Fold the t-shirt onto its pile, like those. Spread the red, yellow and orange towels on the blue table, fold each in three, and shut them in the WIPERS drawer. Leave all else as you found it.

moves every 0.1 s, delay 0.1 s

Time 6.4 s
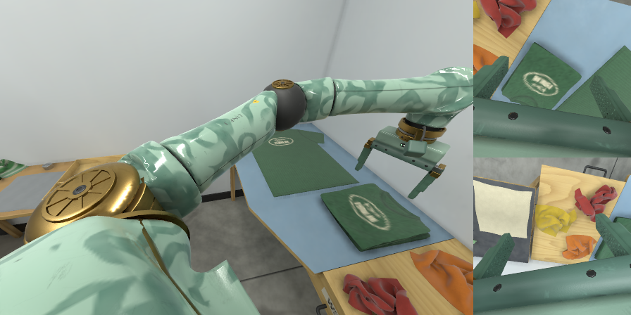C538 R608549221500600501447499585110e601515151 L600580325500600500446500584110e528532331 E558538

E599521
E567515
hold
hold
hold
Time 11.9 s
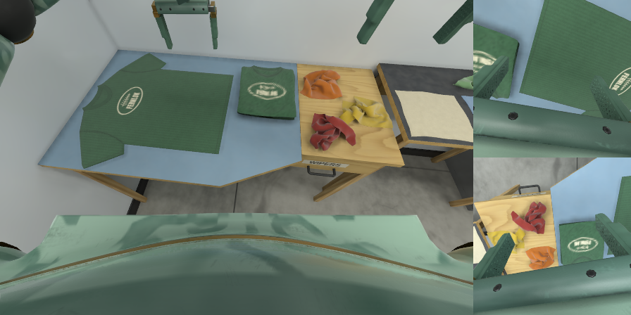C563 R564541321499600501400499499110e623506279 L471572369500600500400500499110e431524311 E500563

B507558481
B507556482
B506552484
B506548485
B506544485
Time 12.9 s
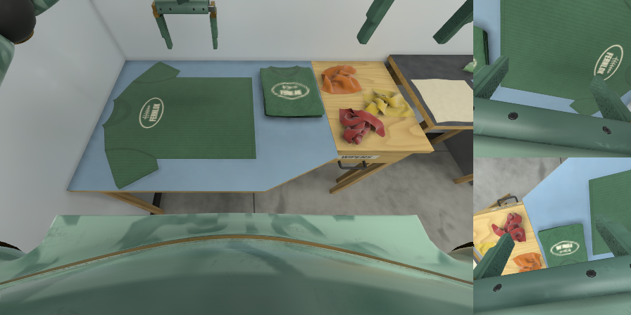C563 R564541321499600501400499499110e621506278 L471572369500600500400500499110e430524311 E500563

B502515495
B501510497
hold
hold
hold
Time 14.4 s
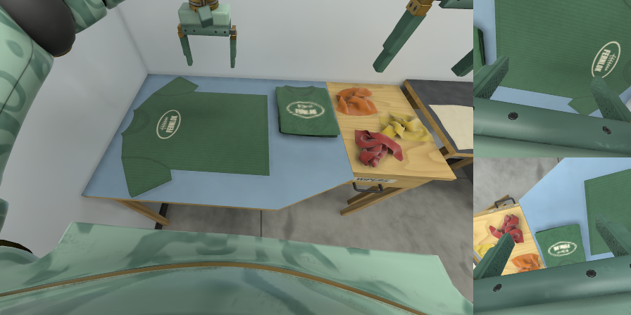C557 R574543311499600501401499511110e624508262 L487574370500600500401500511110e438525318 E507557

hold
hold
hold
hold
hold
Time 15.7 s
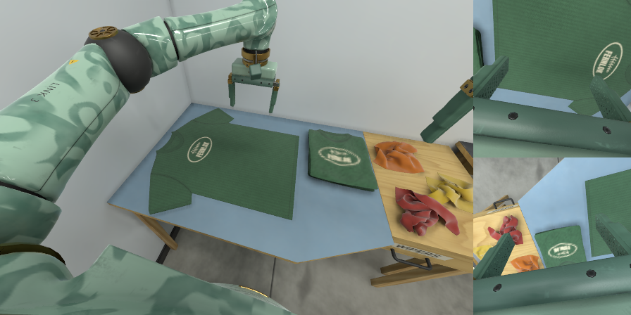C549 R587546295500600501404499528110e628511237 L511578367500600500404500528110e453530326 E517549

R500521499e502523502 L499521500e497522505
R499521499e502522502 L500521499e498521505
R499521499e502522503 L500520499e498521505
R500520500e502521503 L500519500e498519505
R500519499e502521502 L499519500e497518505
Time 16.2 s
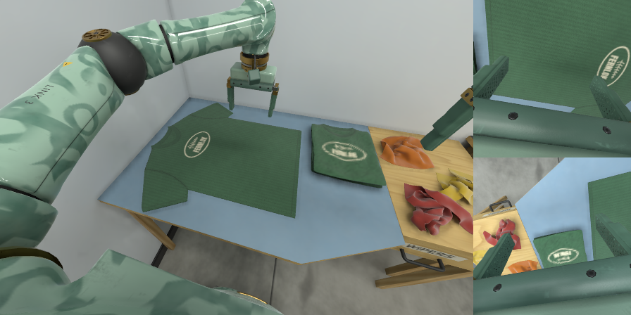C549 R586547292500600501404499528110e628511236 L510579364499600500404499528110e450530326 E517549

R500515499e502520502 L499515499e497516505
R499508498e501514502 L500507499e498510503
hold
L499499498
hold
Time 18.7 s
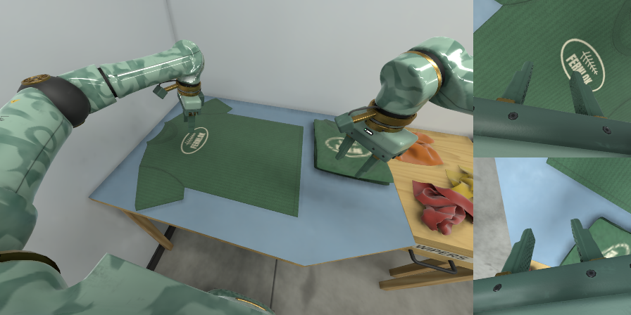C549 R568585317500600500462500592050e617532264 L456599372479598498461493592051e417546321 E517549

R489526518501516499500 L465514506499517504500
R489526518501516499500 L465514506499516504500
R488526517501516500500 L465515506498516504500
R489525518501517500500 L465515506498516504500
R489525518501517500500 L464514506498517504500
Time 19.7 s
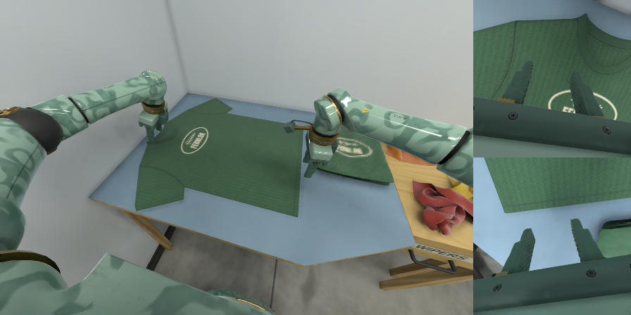C549 R556613336500600499521500598050e599550279 L419615378468595508521499598051e402556312 E517549

R498506504501504500500 L492503501
L498500500500501500500
R500499499500500500500
R500499499
hold
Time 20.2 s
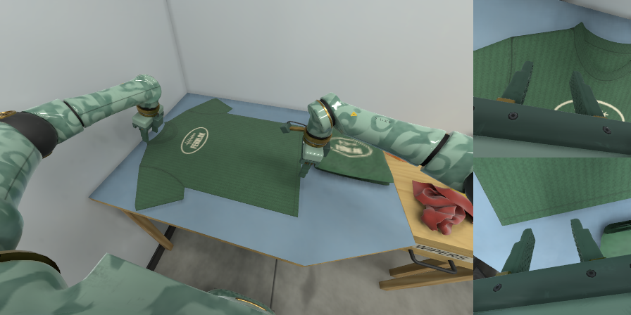C549 R554616339500600500528500596050e596552280 L415617379467594509528500596051e400557311 E517549

hold
R501504498 L496504499
R501510496 L491510499500500499500
R501517495 L485518499500500498500
R501523494 L483523500499500497500
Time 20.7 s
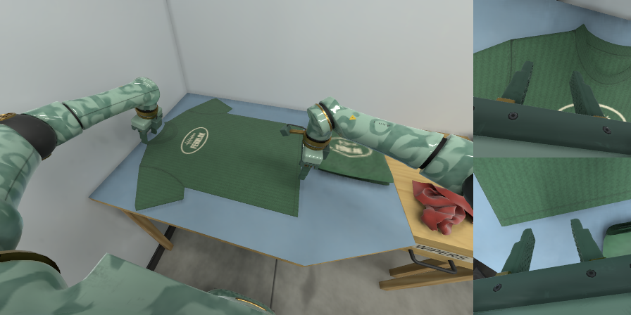C549 R554620338500600500528500596050e596554280 L413620379468594509528500596051e399557310 E517549

R501528495 L483528500499500496500
R500531496 L484530500500500496500
R500532497e495522496 L486530500500500497500
R500529498 L489527500
R500523500 L493521500500501499500
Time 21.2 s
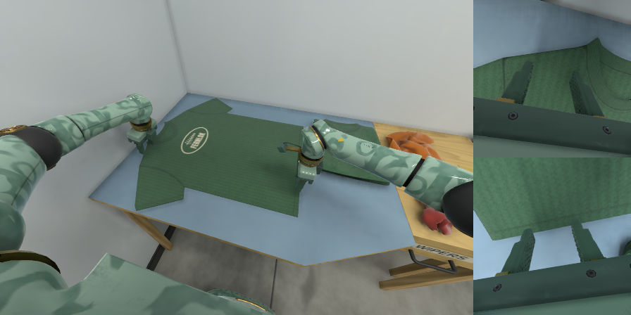C549 R555636336500600499528501596050e595563278 L404635379474596507527500596051e400563308 E517549

R500516500 L497515500
R500508499 L498507500
L499501500500500500500
hold
hold
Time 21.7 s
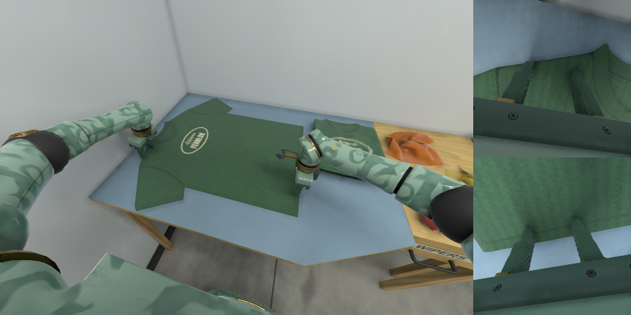C549 R555642336500600500528500596050e593567277 L402641380475597507528500596051e401566309 E517549

hold
hold
hold
L500499499
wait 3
L500500500
R499501500 L500501500
R499502500 L499503500
R500502499 L499503499
R500502499 L499503499
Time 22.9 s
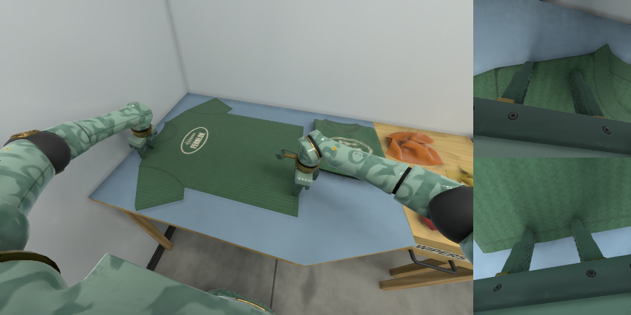C549 R555642336500600500528500596050e592567277 L402642380475597507528500596051e402566309 E517549

R500503499 L499503499
L499503499
hold
hold
L499504499
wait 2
R500502500500500500490 L499503499499500500490
R500503500500500500490 L499503499499500500490
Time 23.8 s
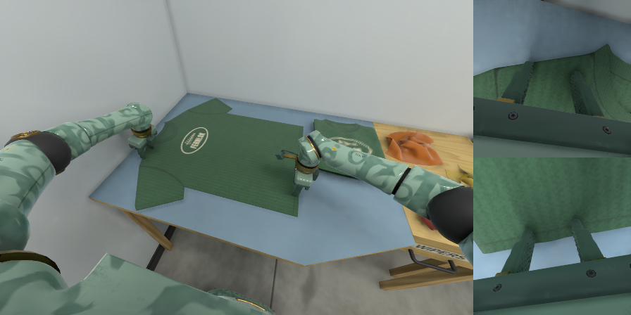C549 R555642336500600500528500596050e592568278 L402642380475597508528499596048e402567309 E517549

R500503500500500500490 L499504500500500500490
R500502500500500500490 L499503500500500501490
R500502500500500500490 L499503499499500501490
R500502500500500500490 L500503499499500500490
R501503500500500500490 L499504499500500500490
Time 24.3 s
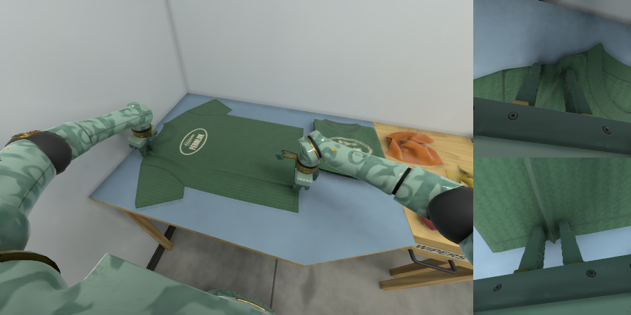C549 R554642336500600500528500596021e592568278 L402642380475597507528500596021e402567309 E517549

R501503500500500500490 L499503499500500500490
R500502499500500500494 L499503499499500500490
R500502500500500500494 L500504500499500500494
R501503500 L500504499500500500494
L499503499
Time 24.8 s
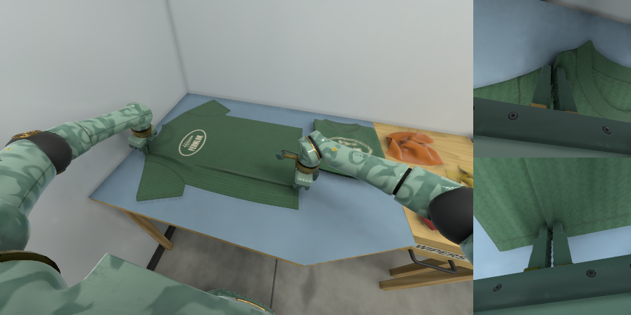C549 R554642336500600500528500596005e593568277 L402642380475597508528500596006e402567309 E517549

hold
R501502500499500500490
L499504499499500501490
hold
hold
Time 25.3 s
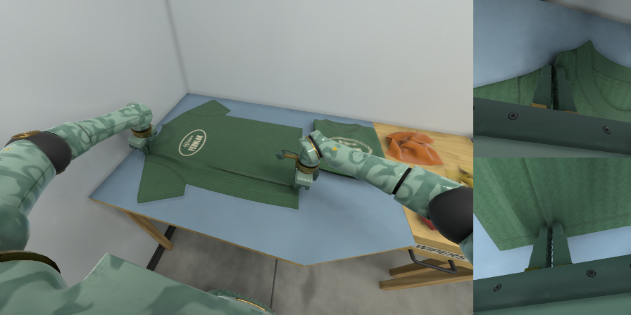C549 R555642336499600500528500596004e592568278 L402642380475597508528500596005e402567309 E517549

R500503500 L499503499
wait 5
R501502499 L499504500
hold
R500503500 L499503499
hold
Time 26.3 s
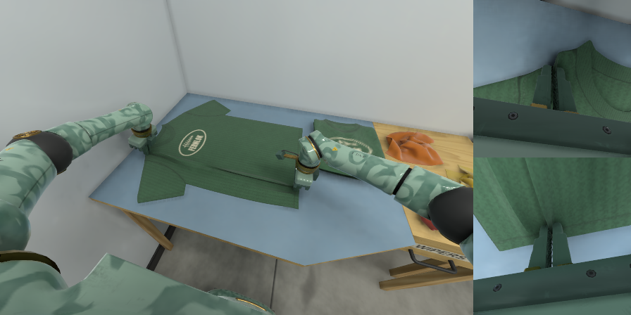C549 R555642336499600500528500596004e593568278 L402642380475597507528500596005e402567309 E517549

L499503499500500500500
hold
L499504500
R500502500
hold
R500503500 L499503499
hold
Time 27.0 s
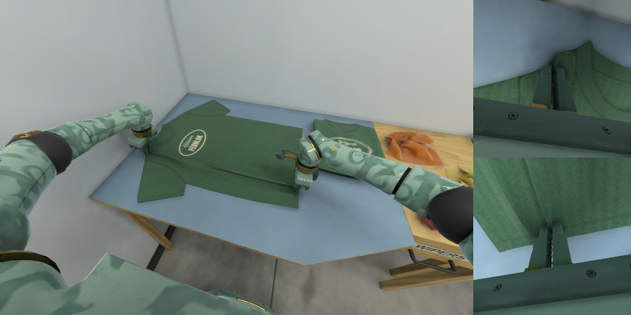C549 R554642336500600500528500596004e592568278 L402642380475597508528500596005e402567309 E517549

hold
hold
R501498500 L500499500
R501493499 L500494499
R502486499 L501486499
R502479499 L501480499
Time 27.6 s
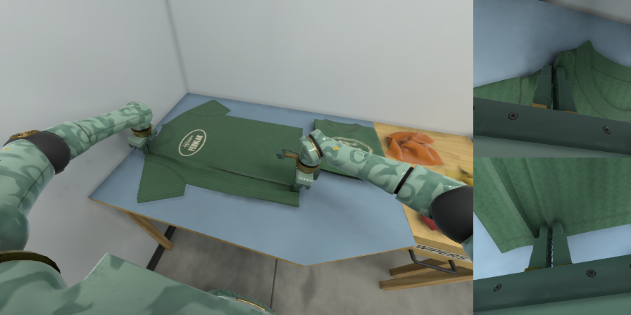C549 R555641335500600500528500596004e593567277 L402641380475597507528500596005e401566308 E517549

R503475498501500499500 L502475499501500500500
R504474498502500499500 L503474499502500499500
R504473498502500499500 L503473498502500499500
R504473497502500499500 L503473498502500499500
R504473496502500499500 L503474497502500499500
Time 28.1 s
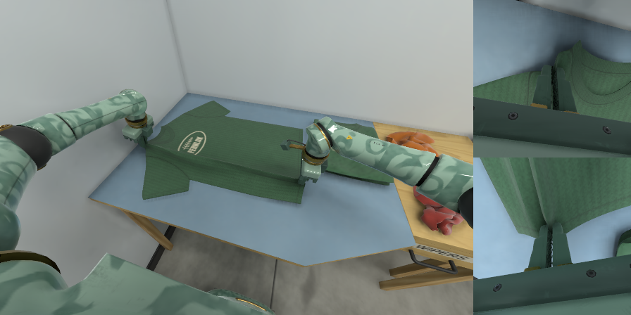C549 R556628335501600503528497596004e599559277 L404628379476596510528497596005e396561306 E517549

R504473496502500499500 L503473497502500499500
R504473495502500499500 L503473496503500499500
R504473495503500499500 L503474495
R504475495 L503475495502500500500
R504479496502500499500 L503478496502500500500
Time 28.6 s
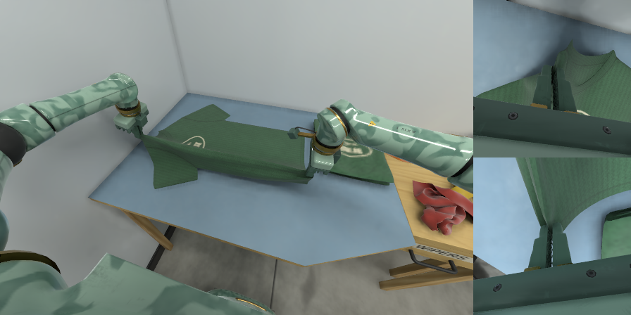C549 R559614333502600508527492596004e605551275 L405614377477596514528493596005e390555303 E517549

R503483496 L502483497502500499500
R503487497501500500500 L502488497
L501493498
R501498499
hold
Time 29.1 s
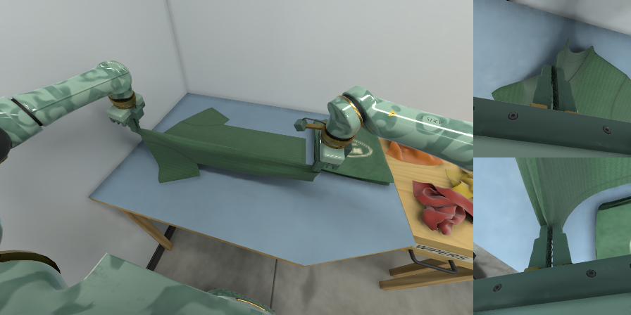C549 R560606331503599510527489596004e608546273 L407606376478596517528490596005e388552302 E517549

hold
hold
hold
hold
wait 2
R500494498501500499500 L500493498502500500500
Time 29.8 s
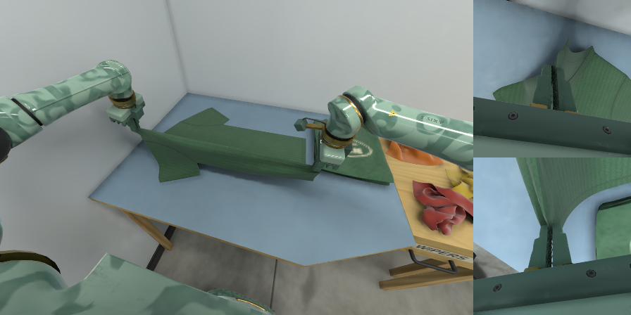C549 R560606331503599510527489596004e608546273 L407606376478596516528490596005e388552302 E517549

R501487497503500499500 L500486497503500500500
R501479494504500499500e507493495 L501479495504500499500
R502474492504500499500 L501474493504500498500
R502469491505500498500 L501469491505500498500
R502466490506500498500 L501466490506500498500
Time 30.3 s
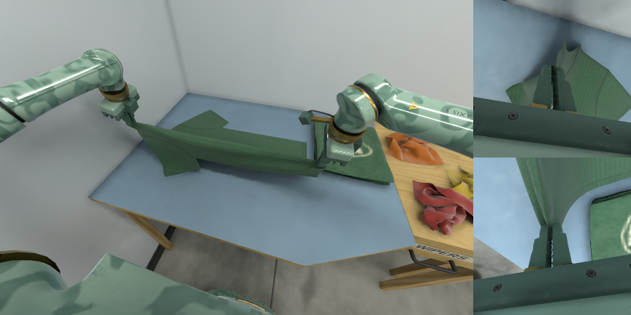C549 R561596329505599516527483595004e611543271 L407596373480595522528484595005e384549299 E517549

R501465489506500498500 L501464489507500498500
R501466489506500498500 L500465489506499498500
R501466489506500498500 L500465489506499498500
R501466488506501498500 L500465488506500499500
R500467487505501498500 L500465488507500499500
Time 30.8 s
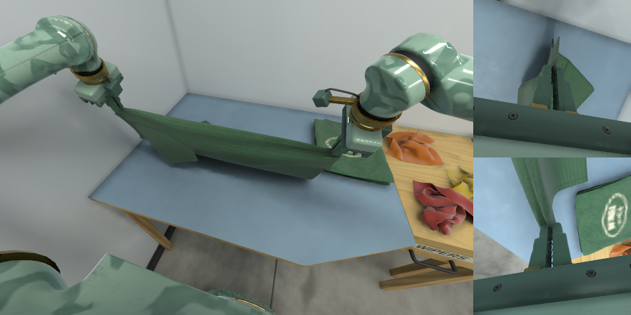C549 R561577323508596528526471592004e615532266 L408577367483593534526471592005e378543291 E517549

R500467488506500498500 L499466488507500498500
R499467488506500498500 L499466487506500498500
R499466487506500498500 L499466487506500498500
R499467486505500498500 L499466486506500498500
R499467485505500498500 L499466485505500498500
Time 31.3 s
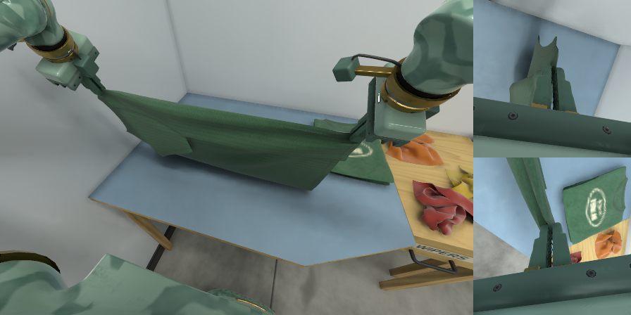C549 R561559316511591539526460588004e617522261 L407560361486588545525460588005e374539285 E517549

R498467485506500498500 L498466485505500498500
R498467485506500498500e500483491 L497467485506500499500
R498468484505500498500e499484492 L497467484506500499500
R497468483505500498500 L498467483506500498500
R497468483506500498500 L497467482506500498500
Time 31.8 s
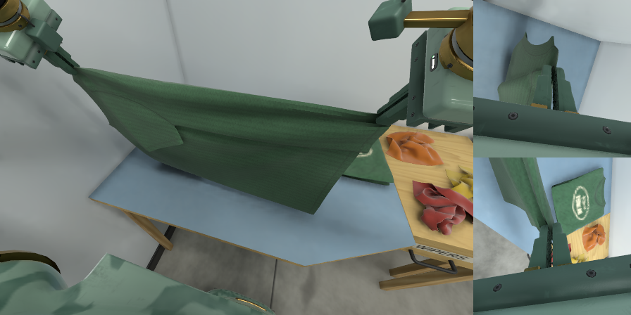C549 R560542308514587548524450583004e618512256 L406542352488584554524450583005e372536280 E517549

R497468483506500498500 L496467482506500498500
R497469482506500498500 L497468482506500498500
R496469482506500498500 L497469482506500498500
R496469482506500498500 L496469481506500498500
R496470481507501498500 L495469481507500498500
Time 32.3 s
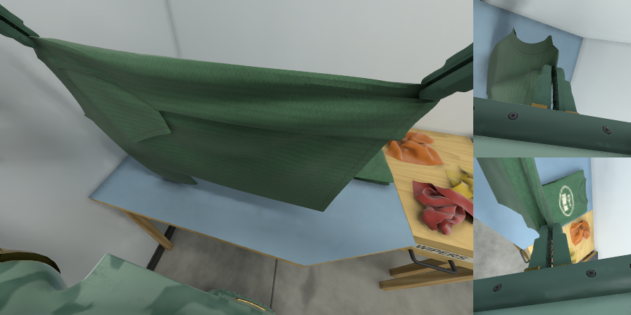C549 R558525299517580558522440577004e616502249 L405526343491577563522440577005e370534276 E517549

R496473482507501498500 L496472482507500498500
R496476484507500498500 L496475483507500499500
R497481487505500498500 L497480487505500499500
R498487491504500499500 L498487491503499499500
R499493495 L499493495502499499500
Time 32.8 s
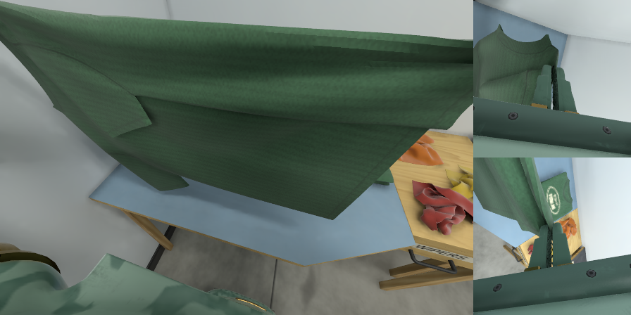C549 R556513290520572566520431570004e614493242 L403513334493570571520431570005e370533275 E517549

L500497498501500500500
hold
R500499500
hold
hold
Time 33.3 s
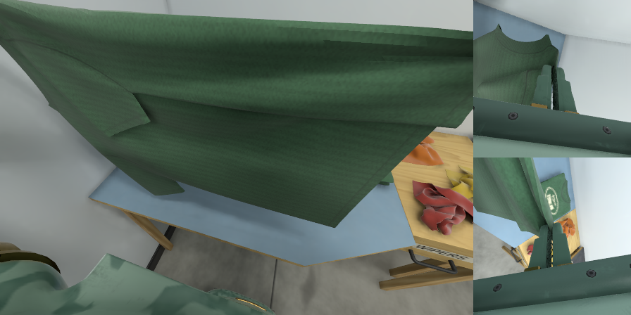C549 R556512289519572567520430569004e614492241 L403512334493569572520430569005e370533275 E517549

hold
hold
hold
hold
hold
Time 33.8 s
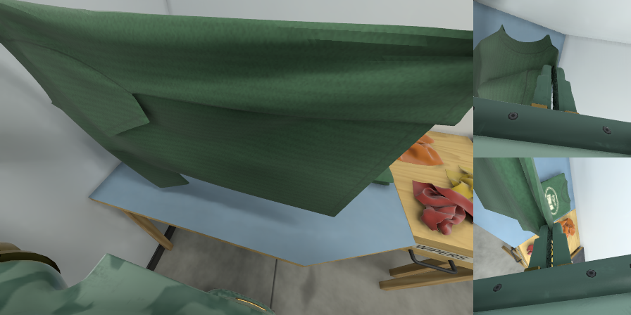C549 R556512289519572567520430569004e614492241 L403512334493569572520430569005e370533275 E517549

hold
hold
hold
hold
hold
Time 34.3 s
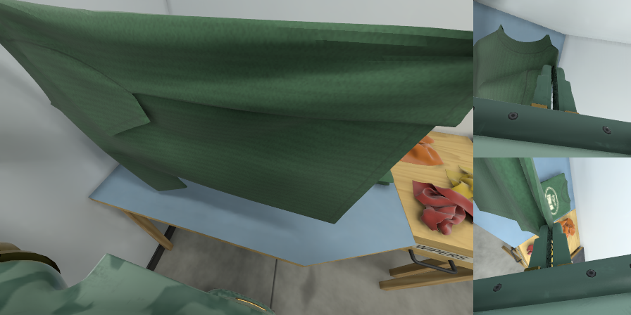C549 R556512289519572567520430569004e614492241 L403512334493569572520430569005e370533275 E517549

hold
hold
hold
hold
hold
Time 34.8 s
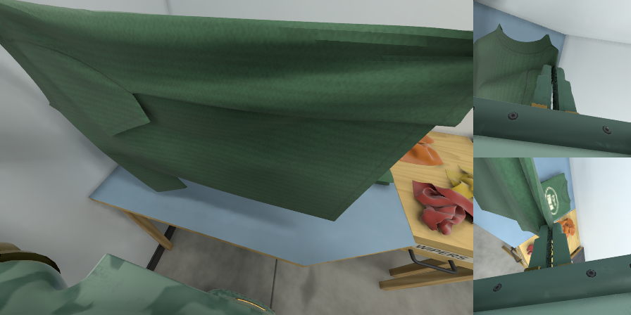C549 R556512289519572567520430569004e614492241 L403512334493569572520430569005e370533275 E517549

hold
hold
hold
hold
hold
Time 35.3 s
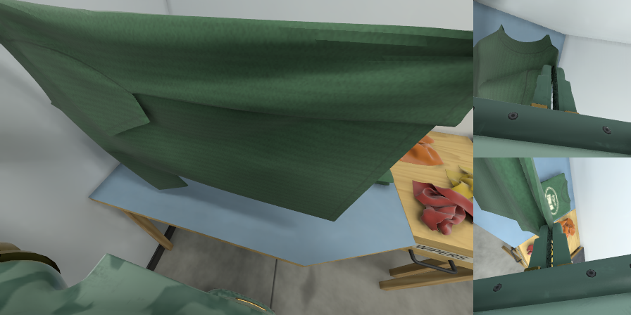C549 R556512289519572567520430569004e614492241 L403512334493569572520430569005e370533275 E517549

hold
hold
hold
hold
R501504500 L500504501
R502509501499500500500 L499508503500500500500
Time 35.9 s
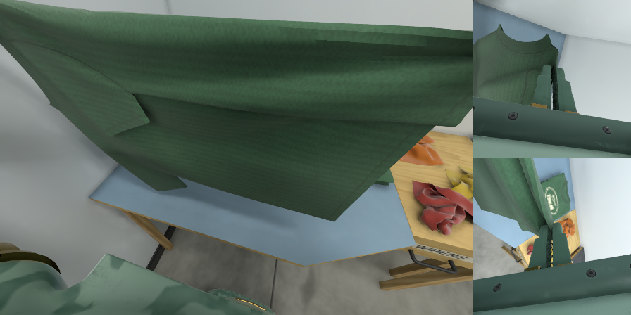C549 R556512289519572567520430569004e614492241 L403512334493569572520430569005e370533275 E517549

R502513504498500500500 L500512505499500500500
R503515507498500500500 L501514507498500500500
R504515512498500501500 L502515512498500501500
R505515517498500501500 L504515517498500501500
R506515520498500501500 L505514520497500501500
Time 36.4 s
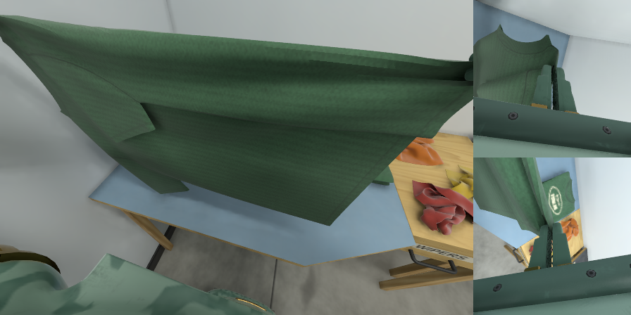C549 R557519293519574564520433571004e616496244 L403519337493571570520433571005e369534272 E517549

R506514521497500501500 L505514521497500501500
R506514520497500500500 L505514520498500501500
R505515518498500500500e503514511 L505515519498500501500
R505516517498500501500 L504515518498500501500
R505516517498500501500 L504516518498500501500
